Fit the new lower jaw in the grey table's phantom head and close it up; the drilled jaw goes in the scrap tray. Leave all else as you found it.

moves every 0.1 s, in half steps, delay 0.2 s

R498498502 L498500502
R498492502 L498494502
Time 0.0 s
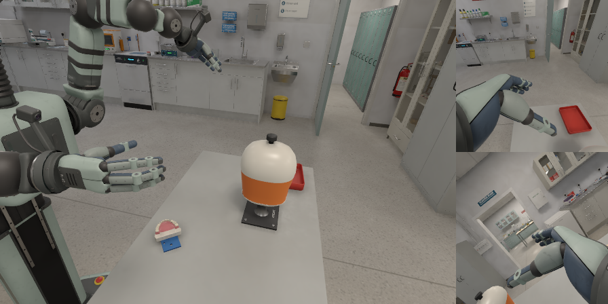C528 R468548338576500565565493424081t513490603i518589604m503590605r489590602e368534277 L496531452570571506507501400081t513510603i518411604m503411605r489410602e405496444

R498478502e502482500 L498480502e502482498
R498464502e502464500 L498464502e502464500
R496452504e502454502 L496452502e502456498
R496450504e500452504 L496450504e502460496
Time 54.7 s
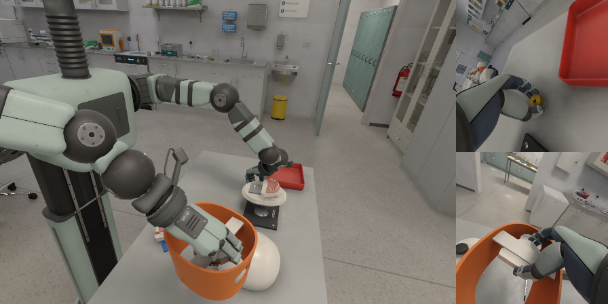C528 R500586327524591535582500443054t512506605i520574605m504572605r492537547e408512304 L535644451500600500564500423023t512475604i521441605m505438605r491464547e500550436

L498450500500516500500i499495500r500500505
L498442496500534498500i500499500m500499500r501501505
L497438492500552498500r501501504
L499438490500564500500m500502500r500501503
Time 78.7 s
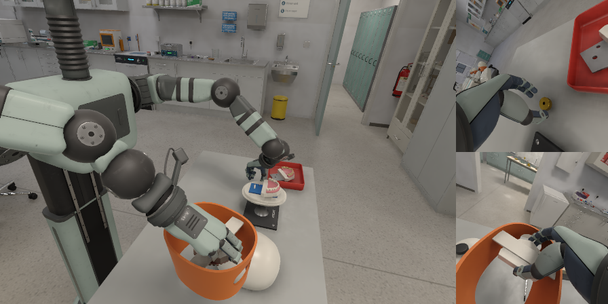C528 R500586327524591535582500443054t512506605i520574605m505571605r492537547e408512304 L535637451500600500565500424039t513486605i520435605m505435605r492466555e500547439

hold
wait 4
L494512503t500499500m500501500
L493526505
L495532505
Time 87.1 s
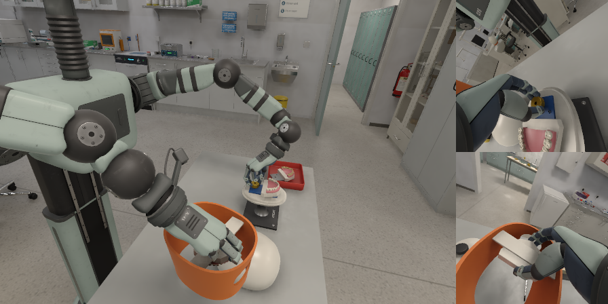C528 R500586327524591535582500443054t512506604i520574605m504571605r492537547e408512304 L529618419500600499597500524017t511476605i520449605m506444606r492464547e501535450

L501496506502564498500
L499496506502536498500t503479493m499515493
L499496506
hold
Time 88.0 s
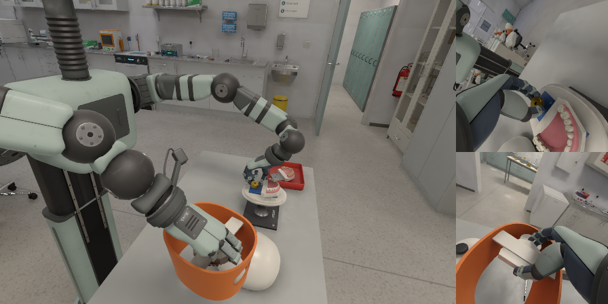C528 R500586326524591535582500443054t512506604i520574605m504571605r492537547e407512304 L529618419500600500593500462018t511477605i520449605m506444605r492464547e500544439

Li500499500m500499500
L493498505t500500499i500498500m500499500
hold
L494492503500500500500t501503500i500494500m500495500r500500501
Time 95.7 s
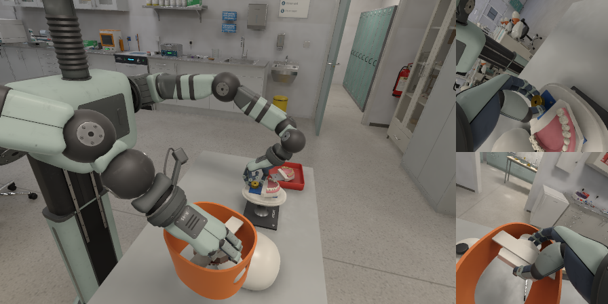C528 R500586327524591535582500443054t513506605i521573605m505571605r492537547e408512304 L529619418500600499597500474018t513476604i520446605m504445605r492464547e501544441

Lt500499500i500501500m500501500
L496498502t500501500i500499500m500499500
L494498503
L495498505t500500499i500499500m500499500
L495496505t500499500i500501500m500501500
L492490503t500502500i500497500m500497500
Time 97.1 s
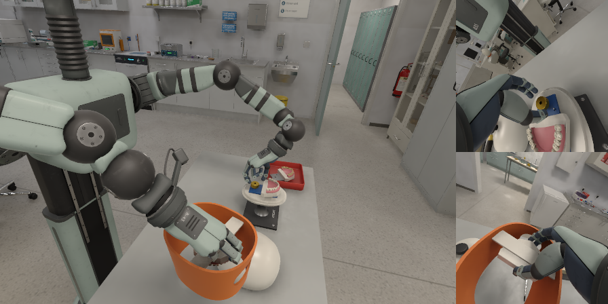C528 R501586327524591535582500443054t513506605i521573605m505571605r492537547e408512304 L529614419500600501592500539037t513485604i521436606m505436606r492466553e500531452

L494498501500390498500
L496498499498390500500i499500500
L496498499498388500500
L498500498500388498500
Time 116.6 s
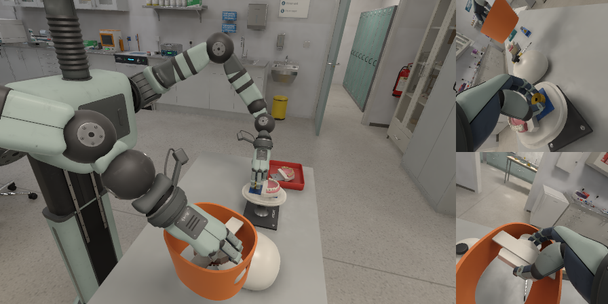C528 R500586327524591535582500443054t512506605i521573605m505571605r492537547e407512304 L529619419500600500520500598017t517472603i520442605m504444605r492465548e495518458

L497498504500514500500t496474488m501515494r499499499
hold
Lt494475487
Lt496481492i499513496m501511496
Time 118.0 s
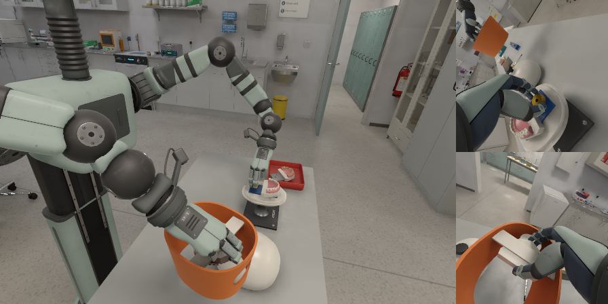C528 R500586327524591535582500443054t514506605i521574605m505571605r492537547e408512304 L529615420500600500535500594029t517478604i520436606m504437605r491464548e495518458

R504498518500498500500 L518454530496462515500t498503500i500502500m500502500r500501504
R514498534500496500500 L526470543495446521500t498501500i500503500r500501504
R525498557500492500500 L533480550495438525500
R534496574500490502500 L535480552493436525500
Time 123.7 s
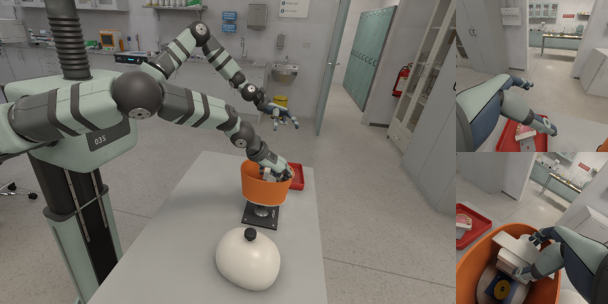C528 R542603414509592538597501475066t513500604i520579605m505577605r492536548e458531366 L561587468528564429407500463081t513511603i520414605m505410605r491466555e473510501

R490440487502504498500t500502500i500497500m500499500r500499505
R477450465504508498500
R464468440506510497500t500503500i500497500m500497500r500499504
R454486421508514497500m500498500
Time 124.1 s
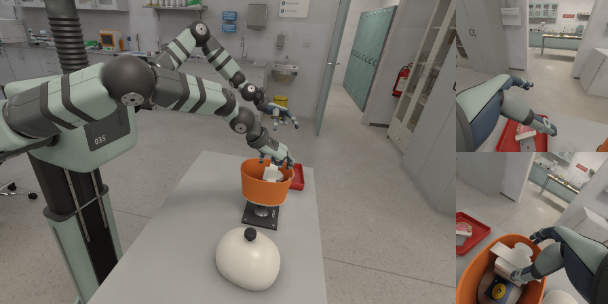C528 R541593412511592539596500473068t513499604i520580605m505579605r492534553e455525365 L561587468528564429407500463081t513511603i520414605m505410605r491466555e473509501

R446498410507516495500t500509500i500495500m500495500r499500500
R444502410507516495500t500502500i500497500m500497500r500500501e471482417
R447502412507518495500t500502500m500499500r500499500e468488419
R447502412506518497500t500509500i500495500m500495500r500500499e464490426
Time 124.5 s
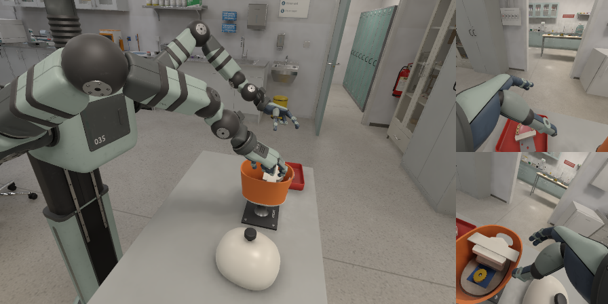C528 R530590392519589542592499461057t513505605i520575605m505575605r491534555e448515344 L561587467528564429407500463081t513511603i520414605m505410605r491466555e473510501

R446502410506518497500t500502500i500496500m500497500r500500499
R446502410507516495500t500504500
R444504408507516495500t500510499i500493500m500494500r500500499
R444506408507520495500t499500500i500498500m500498500r500500501
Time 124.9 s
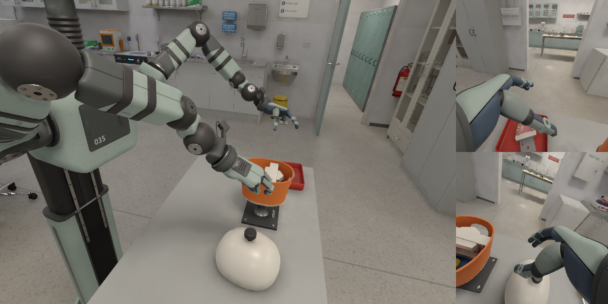C528 R519591373528586544586498449050t513509605i520572605m505572605r492534555e439513328 L561587468528564429407500463081t513511603i520414605m505410605r491466555e473510501

R452520419509524495500t500505500i500496500m500496500r500500501
R466546440513530492500t500496500i500501500m500500501
R484566466513532492500
R503570496509524493500i500501500
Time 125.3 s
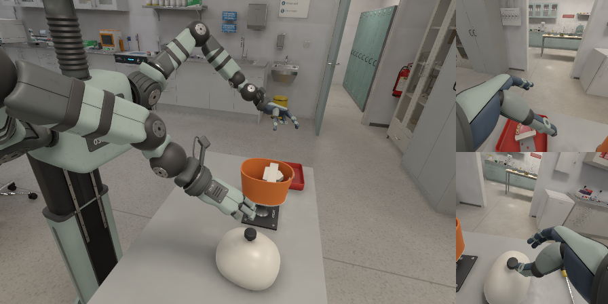C528 R510596356540580544575499434042t513513605i520568605m505568605r492534555e431516315 L561587467528564429407500463081t513511603i520414605m505410605r491466555e473510501

R516558514505516495500m500500499
R516542518m500500499
R512524513
hold
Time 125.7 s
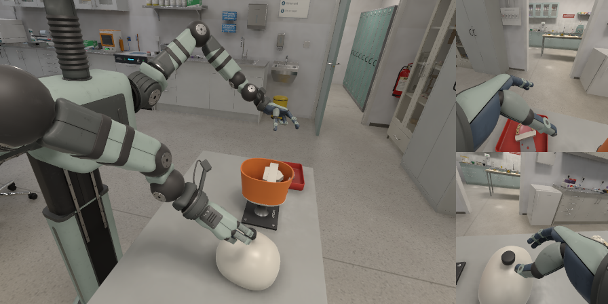C528 R513609357548577542566500425046t513510604i520569605m505569605r492534555e440524319 L561587468528564429407500463081t513511603i520414605m505410605r491466555e473510501

R498500500
hold
hold
R498500500
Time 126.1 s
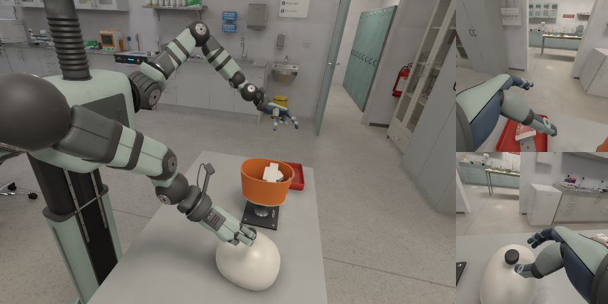C528 R514610358548577542566500425046t513510604i520569605m505569605r492534555e441525320 L561587467528564429407500463081t513511603i520414605m505410605r491466555e473510501

hold
R498500500
hold
hold
R502508504i500499500m500499500
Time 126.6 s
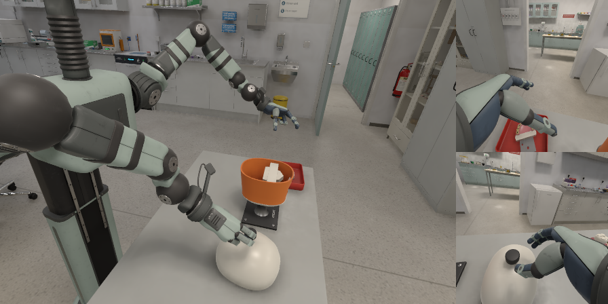C528 R514610358548577542566500425046t513510604i520569605m505569605r492534555e441526320 L561587468528564429407500463081t513511603i520414605m505410605r491466555e473510501

R509516511t500501500
R514524514
R516528516
R512524513
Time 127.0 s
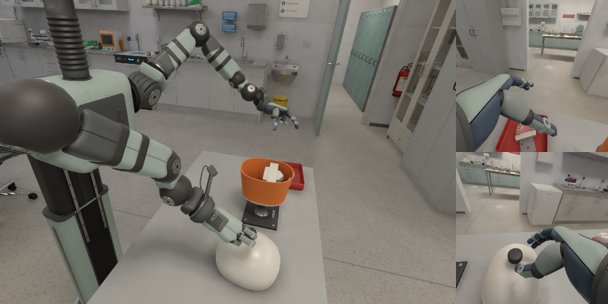C528 R516614360548577542566500425045t513511604i520568605m505568605r492534555e444528322 L561587468528564429407500463081t513511603i520414605m505410605r491466555e473510501

R507518511t500502500i500498500m500499500
R505510505t500505500i500495500m500495500
Rt500508500i500492500m500492500
R498500500t500511500i500490500m500489500
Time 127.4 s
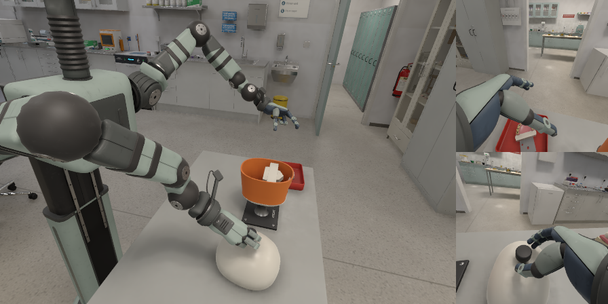C528 R519618363548577542566500425041t513513604i520566605m505567605r492534555e447532325 L561587468528564429407500463081t513511603i520414605m505410605r491466555e473510501

R498500500t500504500i500495500m500495500
Rt500503500i499500500m500495500
Rt500502499i500498499m500499499
Rt501511498i499494499m500496499r500500498
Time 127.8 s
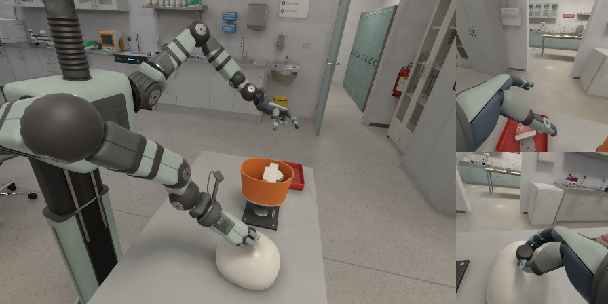C528 R519618363548577542566500425026t513520604i520559605m505558605r492534555e448532325 L561587468528564429407500463081t513511603i520414605m505410605r491466555e473510501

Rt501517495i499490498m500493497
Rt501513497i499493499m500494498r500500497
Rt501513496i499492498m500493498
Rt501513497r500500498
Ri499491498r500500498
Rt501514496r500500498
Rt502515496r500500498
R498496498r500500498
R498480500t502516496r500501498e493496491
R498458500i499491498m499493498r500501498e487480492
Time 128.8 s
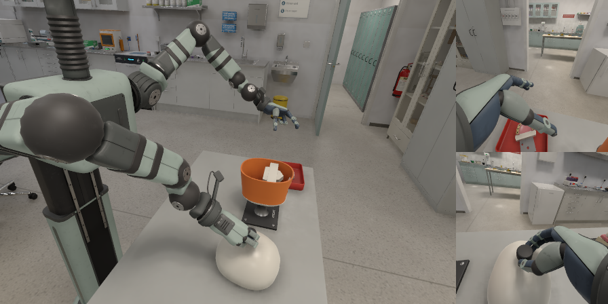C528 R519618363548577542566500425024t513521604i520558605m505557605r492534550e448532325 L561587468528564429407500463081t513511603i520414605m505410605r491466555e473510501

R498430500500498498500t502518495i499490498m499492497
R496408502502496498500t502519494m500491497r500501499
R496394502502494500500t503520494i499488497m500490497r500501499
R499388504500494500500
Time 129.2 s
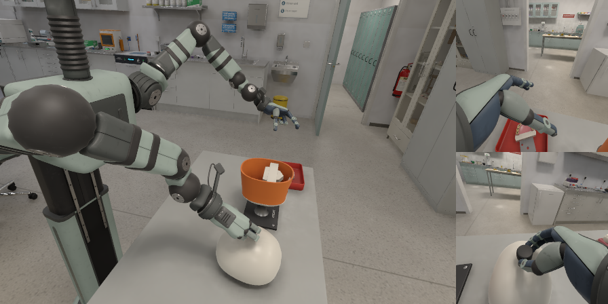C528 R519608363548577543567500426024t512521604i520558606m505557605r492535548e443524323 L561587467528564429407500463081t513511603i520414605m505410605r491466555e473510501

R499388504500494500500
R499390506500494500500
R504394518500492500500
R510400535500492500500
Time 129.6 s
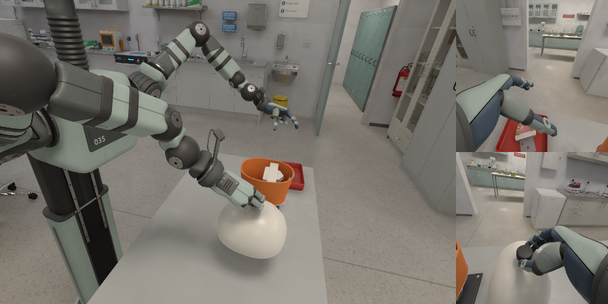C528 R519587364546577545570500429024t512521604i520558606m505556605r491536547e436514323 L561587468528564429407500463081t513511603i520414605m505410605r491466555e473510501

R518424562500490500500
R525454586500490500500
R531482599500490500500e544504565
R533494603500490498500
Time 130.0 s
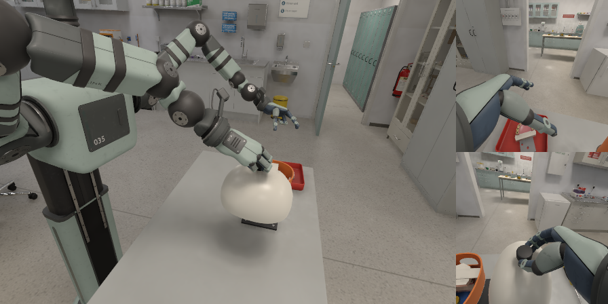C528 R523567374542577548575500434024t512521604i520558606m505556605r491536547e433504333 L561587467528564429407500463081t513511603i520414605m505410605r491466555e473510501

R531500601500490498500
R529500599502490498500
R526502594502492500500
R523502584500494500500
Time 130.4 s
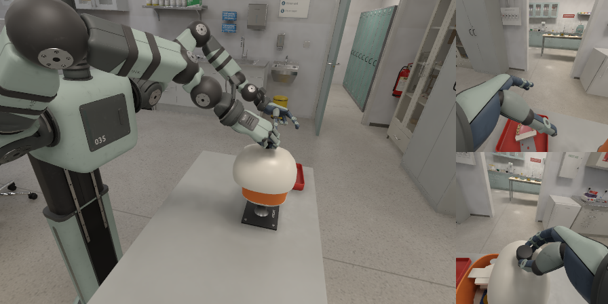C528 R530566397538577551580500440024t512521604i520558606m505556605r491536547e443506349 L561587468528564429407500463081t513511603i520414605m505410605r491466555e473510501

R516508563500496498500
R509514537
R502508514
R498500500
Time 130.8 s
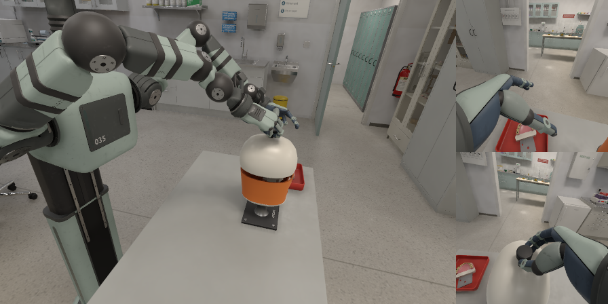C528 R535568414536577553582500443024t512521604i520557606m505556605r491536547e447510361 L561587468528564429407500463081t513511603i520414605m505410605r491466555e473510501

R496496497
Rt504521494r500501500
hold
hold
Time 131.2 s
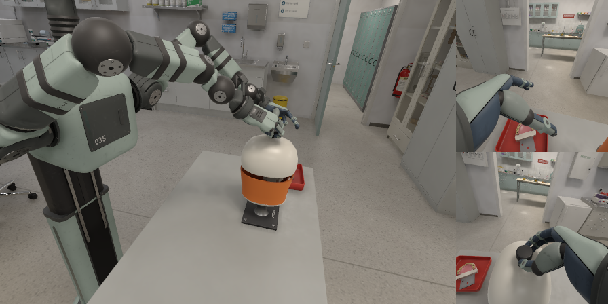C528 R536569415537577553582500443024t512521604i520557606m505556605r491536547e448511361 L561587467528564429407500463081t513511603i520414605m505410605r491466555e473509501

hold
R496494497
hold
hold
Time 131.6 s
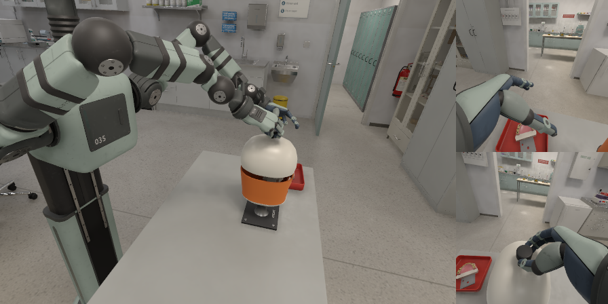C528 R536569415536577553582500443024t513521604i520558606m505556605r491537547e448511361 L561587468528564429407500463081t513511603i520414605m505410605r491466555e473510501

hold
R496504497500498500500
R496512497
R496516497502498500500
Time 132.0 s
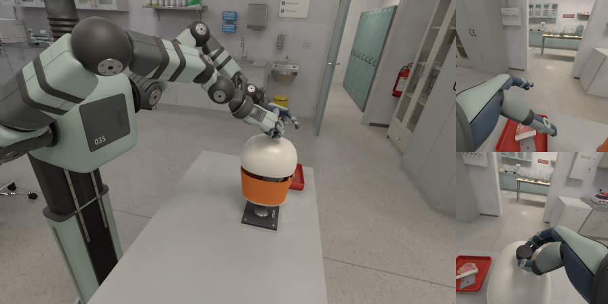C528 R536569415537577553582500443024t513521604i520558606m505556605r491537547e448511361 L561587468528564429407500463081t513511603i520414605m505410605r491466555e473510501

R496514497
R496512497500500500500
R494510499
hold
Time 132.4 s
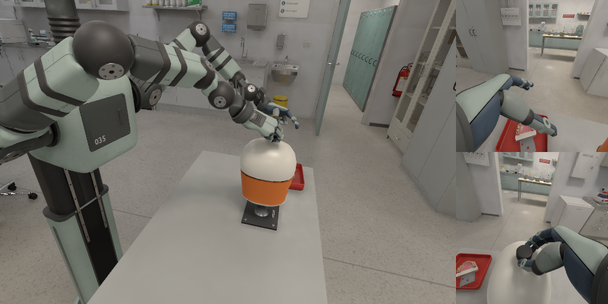C528 R536573415536577554583500444024t513521604i520558606m505556605r491537547e449513360 L561587468528564429407500463081t513511603i520414605m505410605r491466555e473510501

hold
hold
hold
R498502498t501511498i499494499m500496499
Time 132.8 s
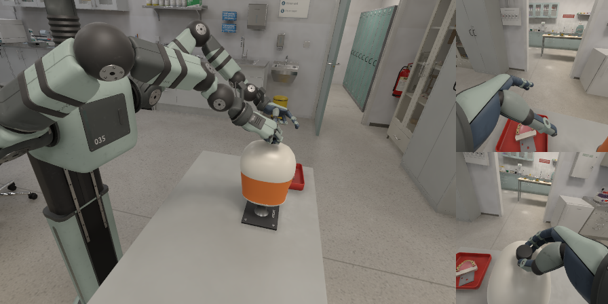C528 R535574415536577553583500444024t513521605i520558606m505556605r491537547e449513360 L561587468528564429407500463081t513511603i520414605m505410605r491466555e473510501

R498500498t499500500i499500500m500500501
Rt500499500i500501500m500501500
R498498500
Ri500501500m500501500
R496494499t500500499i500501500m500502500
R491484491t500496500i500505500m500506500
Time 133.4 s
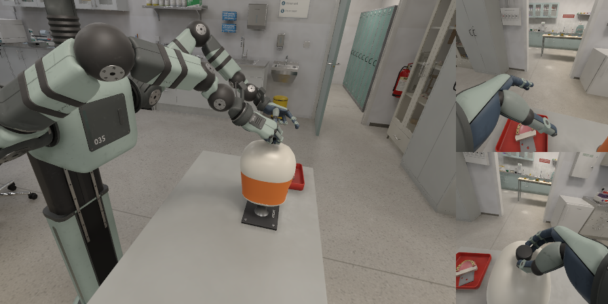C528 R536574415535577553583500444028t513518605i520559606m505558605r491537547e449513360 L561587468528564429407500463081t513511603i520414605m505410605r491466555e473510501

R484472482t500498500i500502500m500503500r500499502
R478462472t500496500i500504500m500504500r500499504
R475458463502502500500t500499500i500501500m500501500r500499504
R469464449504508498500t500496500i500504500m500504500r500499504
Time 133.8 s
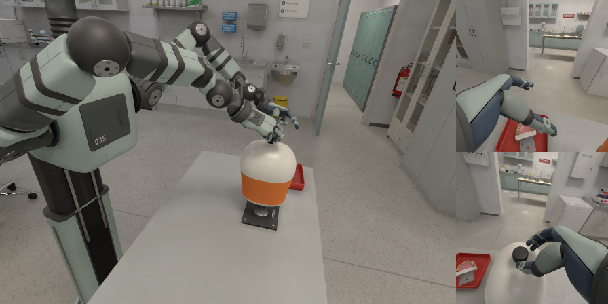C528 R534570412536577553583500444033t513516605i520562606m505562606r492536548e447511359 L561587468528564429407500463081t513511603i520414605m505410605r491466555e473510501

R464470436505512495500t499500500i500501500m500501500r500499504
R460472422507516493500t500497500i500504500m500504500
R457476415507520491500t500499500i500501500m500501500r500499503e464484436
R455476413509522491500t500496500i500504500m500504500
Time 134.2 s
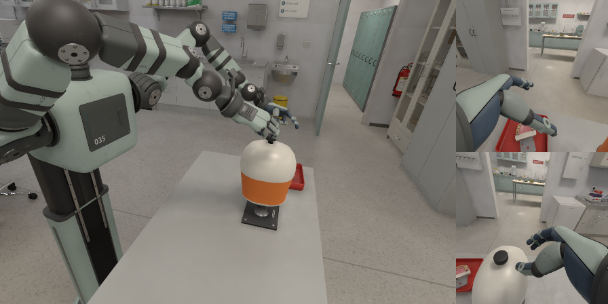C528 R528563401541574553579500439038t513514605i520565606m505564606r492535553e441505349 L561587468528564429407500463081t513511603i520414605m505410605r491466555e473510501

R455476417509520493500t500499500i500500499m500501500
R458478423507518493500t500496500i500503500m500504500
R463480432505516493500t500499500i500501500m500501500
R471486449505512495500t500496500i500504500m500504500
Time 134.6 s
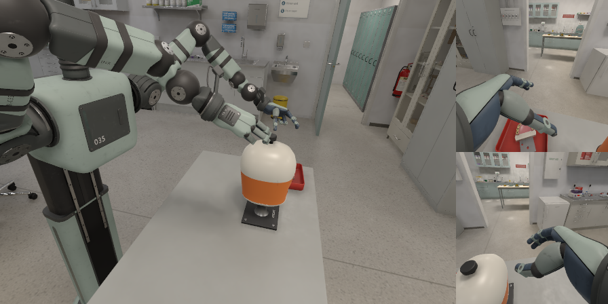C528 R518557380555567550568500426044t513511605i520567605m505568606r492534556e429500333 L561587467528564429407500463081t513511603i520414605m505410605r491466555e473510501

R479490464504508498500t500493500i500507500m500507500
R490496481502504498500t500490500i500510500m500510500
Rt500489500i500511500m500511500
Rt500488500i500511500m500511500
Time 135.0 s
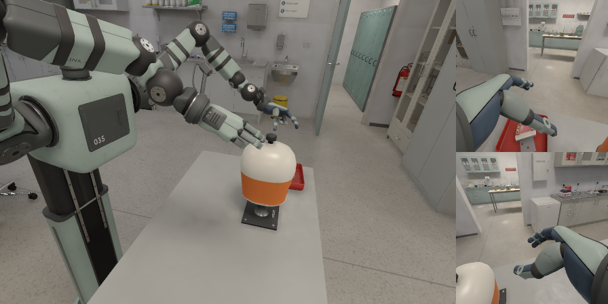C528 R514555372560564548563500422058t513504605i520575606m505575606r492534556e424499328 L561587468528564429407500463081t513511603i520414605m505410605r491466555e473510501

Rt500489499i500510499m500511500
Rt500492499i499507499
R496498499m500505499
hold
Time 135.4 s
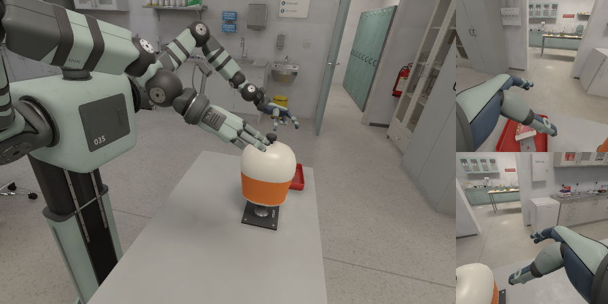C528 R515555372560564548563500422081t512491604i520588605m505588606r492534556e424499328 L561587468528564429407500463081t513511603i520414605m505410605r491466555e473510501

hold
hold
hold
hold
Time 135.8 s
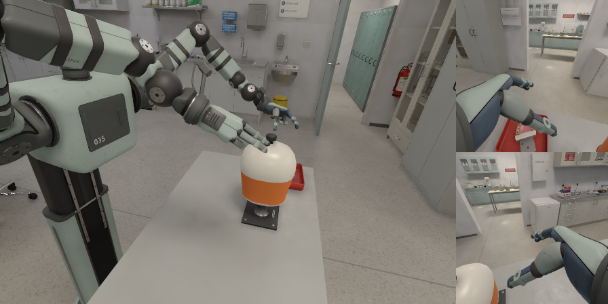C528 R515555372560564548563500422081t513490603i519587605m505590605r492534556e424499328 L561587468528564429407500463081t513511603i520414605m505410605r491466555e473510501

hold
hold
hold
hold
